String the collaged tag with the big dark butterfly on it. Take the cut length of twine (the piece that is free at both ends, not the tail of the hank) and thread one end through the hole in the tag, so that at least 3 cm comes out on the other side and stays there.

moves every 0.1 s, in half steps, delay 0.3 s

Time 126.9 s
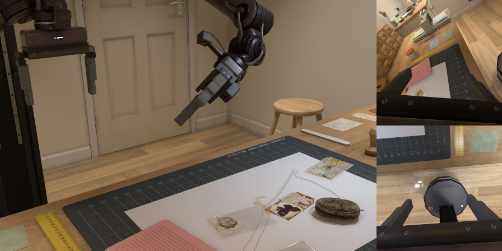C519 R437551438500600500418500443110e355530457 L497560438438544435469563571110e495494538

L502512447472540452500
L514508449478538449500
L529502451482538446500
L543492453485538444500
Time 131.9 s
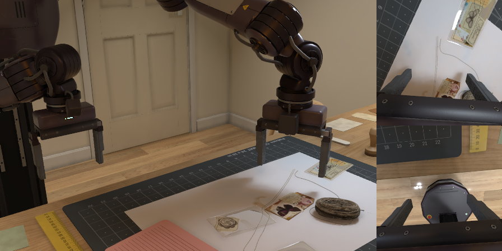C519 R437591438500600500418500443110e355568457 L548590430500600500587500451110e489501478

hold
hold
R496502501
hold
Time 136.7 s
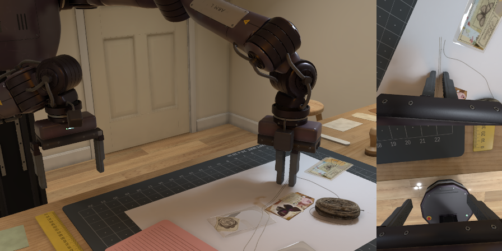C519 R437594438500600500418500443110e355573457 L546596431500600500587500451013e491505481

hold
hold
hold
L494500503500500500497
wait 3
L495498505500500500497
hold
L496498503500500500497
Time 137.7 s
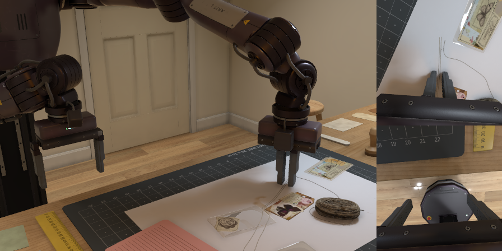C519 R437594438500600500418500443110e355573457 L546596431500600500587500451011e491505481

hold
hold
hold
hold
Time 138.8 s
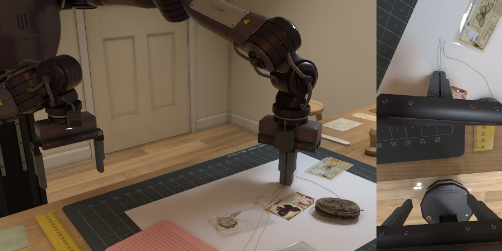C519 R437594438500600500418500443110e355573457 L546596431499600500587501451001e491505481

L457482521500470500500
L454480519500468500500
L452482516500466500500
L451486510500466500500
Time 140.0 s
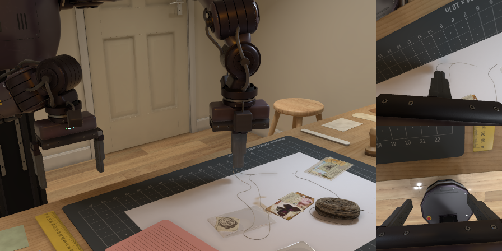C519 R437594438500600500418500443110e355572457 L521588437500600500599500512000e503496505

L450508479500466500500e489500469
L453512471500466500500
L454512467500466500500
L452514465500466500500
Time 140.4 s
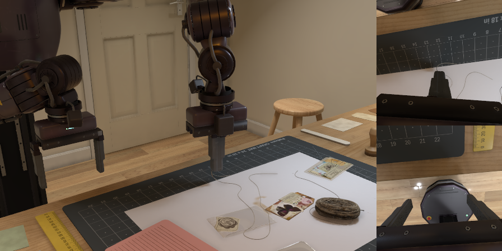C519 R437594438500600500418500443110e355573457 L509590434500600500591501541000e502495502

L454514465500466500500
L461512470500472500500
L470510476500478498516
L482504487
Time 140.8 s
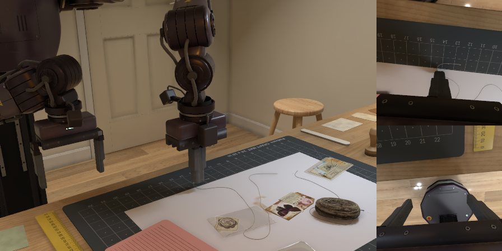C519 R437594438500600500418500443110e355573456 L499593426500600500578500563000e499498494

L493500497500496500500
hold
L498498502
hold
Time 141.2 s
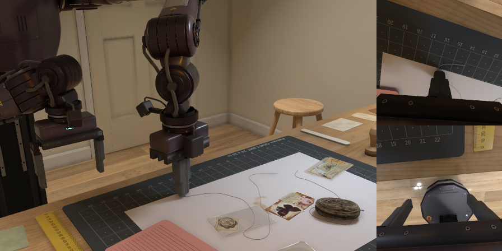C519 R437594438500600500418500443110e355573456 L494595422500600500569500572004e498500491

hold
hold
hold
L500498500
L502498500
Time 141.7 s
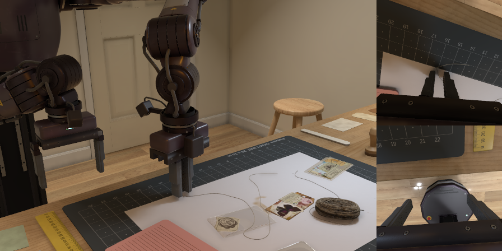C519 R437594438500600500418500443110e355573456 L494595422500600500569500573016e498500491

hold
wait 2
L502488502e499486496
L509478505500502500497e500478500
L522470511500506500500
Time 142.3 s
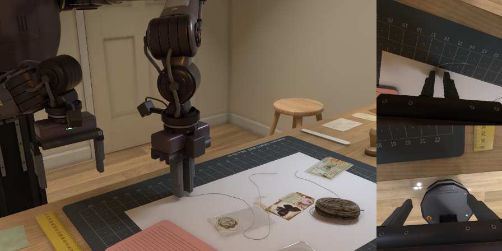C519 R437594438500600500418500443110e355573456 L494595422500600500569500573016e498500491

L535470517500510500500
L550480523500520500500
L559494527500530500500
L563500529500536500500
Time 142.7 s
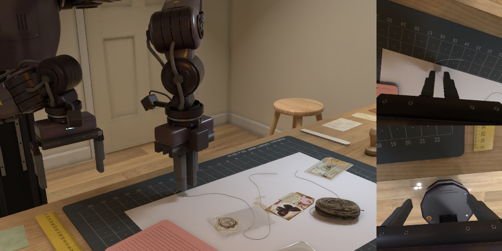C519 R437594438500600500418500443110e355573457 L498590423500600500571500571013e499495493

L565500528500536500500
L563502529500534498500
L561508529500532498500
L550514523500526500500
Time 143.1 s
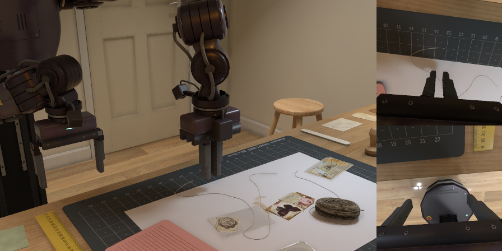C519 R437594438500600500418500443110e355573457 L510589428500600500583500556013e500494497

L539516518500520500500
L528516514500514500500
L522514511500510498500
L509506507500506498500
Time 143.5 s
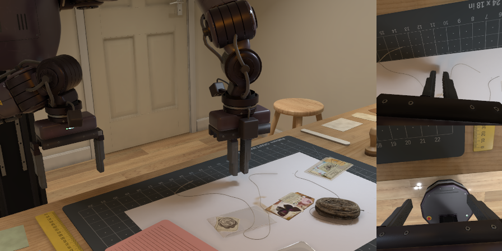C519 R437594438500600500418500443110e355573457 L525592434499600500594501533013e501494499

hold
hold
hold
L498498500
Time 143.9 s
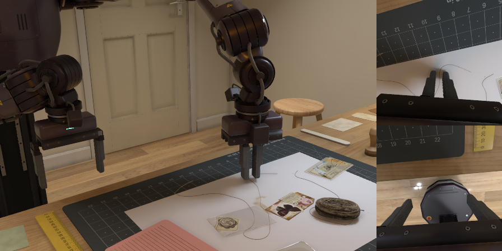C519 R437594438500600500418500443110e355573457 L529595436500600500596500527013e501495499

hold
L500502498
L500506498
L498508498
L498506500
hold
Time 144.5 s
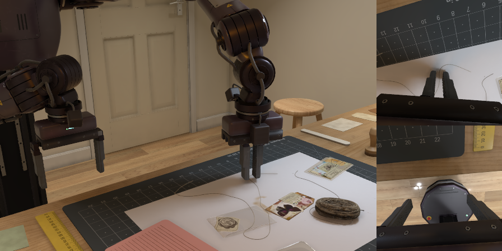C519 R437594438500600500418500443110e355573457 L529595436500600500596500527013e501495499

L498500502
L498500502500500500497
L498500502500500500509
hold
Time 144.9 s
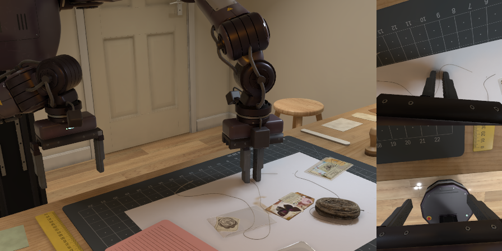C519 R437594438500600500418500443110e355573457 L529596435500600500596500527013e501496498

hold
hold
L498500502500500500497
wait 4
L496500501500500500497
hold
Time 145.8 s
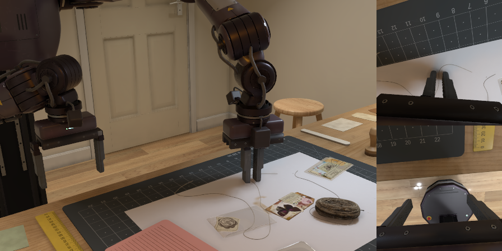C519 R437594438500600500418500443110e355573457 L529596435500600500596500527009e501496498

L496500501500500500497
hold
hold
hold
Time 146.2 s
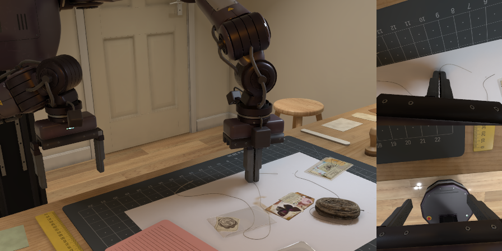C519 R437594438500600500418500443110e355573457 L529596436500600500596500527000e501496498

L496498501
L496494501500500500513
hold
L496494501
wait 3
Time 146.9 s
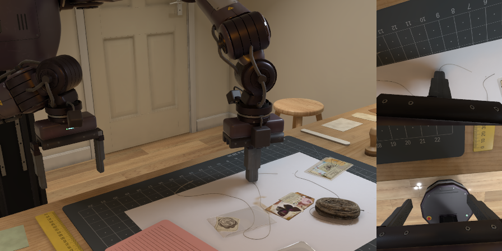C519 R437594438500600500418500443110e355573457 L529596435500600500596500527003e501496498

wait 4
L498500502
L498504502
L498504502
L496502501
hold
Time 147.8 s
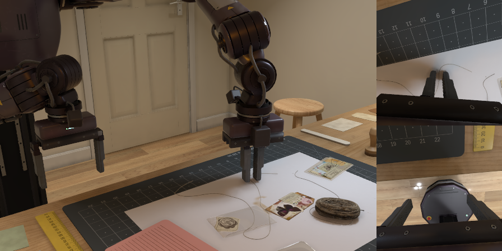C519 R437594438500600500418500443110e355573457 L529596436500600500596500527013e501496498

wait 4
L496500501
L496500501500500500497
hold
hold
L496498501500500500496
hold
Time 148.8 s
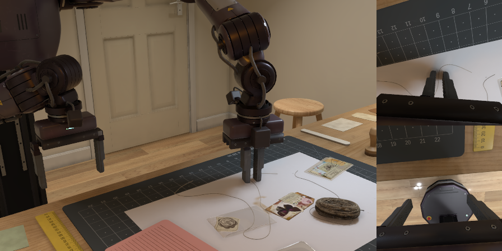C519 R437594438500600500418500443110e355573457 L529596436500600500596500527013e501496498

L498498500500500500497
hold
hold
hold
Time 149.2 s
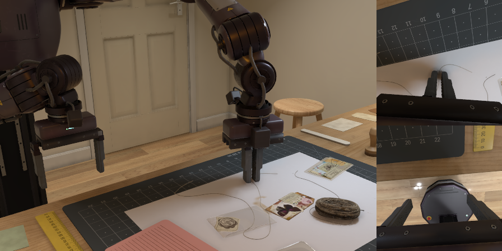C519 R437594438500600500418500443110e355573457 L529596435500600500596500527001e501496498

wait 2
L496496503
L496488503
L496480503
L489472506500498500500
L478462512500494500500
L469448519500492500500
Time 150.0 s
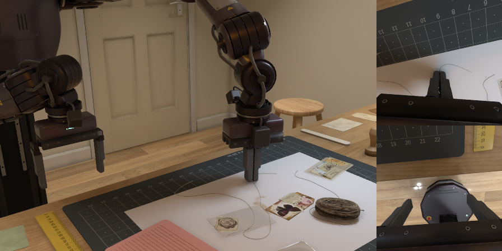C519 R437594438500600500418500443110e355573457 L529595436500600500596500527001e501495499

L461442524500490500500e507470535
L452444530500486500500e506470540
L444452533502484500500
L439464538502482500500
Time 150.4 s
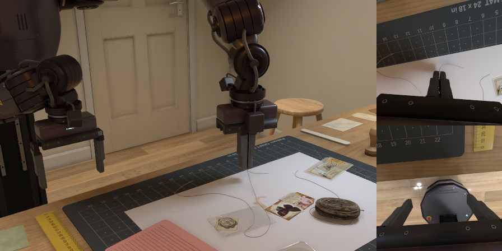C519 R437594438500600500418500443110e355573457 L525587438500600500595500530001e503492504

L433474541500482500500e503482544
L430482545500480500500e500480542
L430484543500480502500
L432492543500484502500
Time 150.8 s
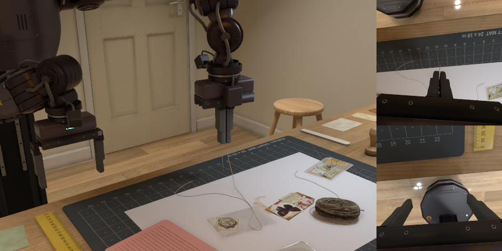C519 R437594438500600500418500443110e355573457 L512577446500600500590500543001e504485518

L436502542500488500500
L442514541500492500500
L447526539
L460542530
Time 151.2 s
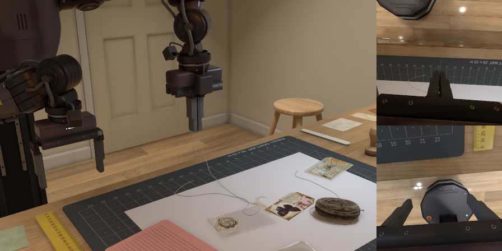C519 R437594438500600500418500443110e355573457 L499574455500600500584500554001e505485525

L473554520
L485558508
L494558503
L498550502
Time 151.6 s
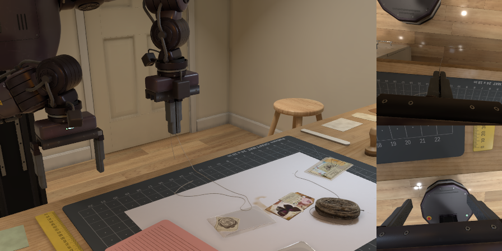C519 R437594438500600500418500443110e355573457 L488582463500600500582500557001e505490530

L498538500500500500523
L498520500
hold
hold
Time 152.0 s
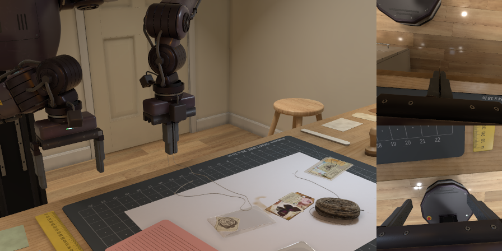C519 R437594438500600500418500443110e355573457 L487594464500600500582500557001e506494527

hold
hold
hold
hold
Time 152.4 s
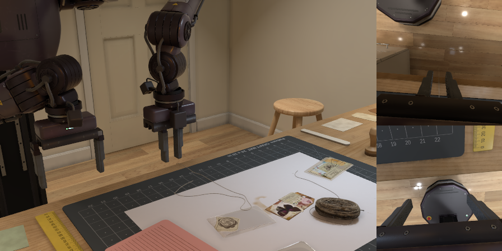C519 R437594438500600500418500443110e355573457 L487596464500600500582500557024e506494527

hold
hold
hold
hold
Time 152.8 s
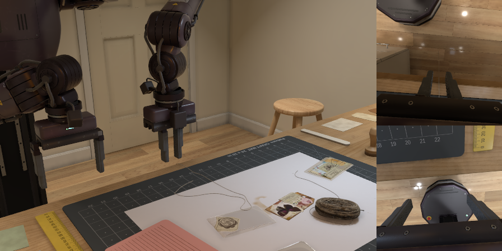C519 R437594438500600500418500443110e355573457 L487596464500600500582500557024e506494527

hold
hold
hold
hold
